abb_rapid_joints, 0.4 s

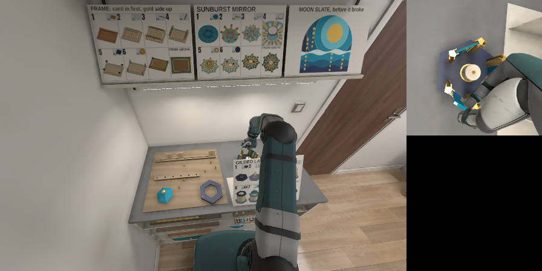R joints 12 51 74 52 107, 683 -107 1003, 32 52 -79, -37 -70 -61, 0, tips 15 35 125, 16 55 125, 6 45 66. Torso joints 748. Base. Camera 23 173 1706, 74 1 -68, 1 -100 0
MoveAbsJ [12.2,51.4,74.3,52.3,107.1], vmax, fine, tool0;
g_MoveTo 0.0;
Set_thumb [15.2,35.0,124.8];
Set_index [16.2,55.4,125.0];
Set_middle [6.3,44.5,66.4];
Set_torso [747.9];
Set_base [0.0,0.0,0.0];

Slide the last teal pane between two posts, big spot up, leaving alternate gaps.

MoveAbsJ [11.8,51.9,74.2,51.9,107.5], vmax, fine, tool0;
g_MoveTo 0.4;
Set_thumb [16.8,42.9,122.6];
Set_index [16.6,50.8,123.5];
Set_middle [6.3,44.5,66.2];
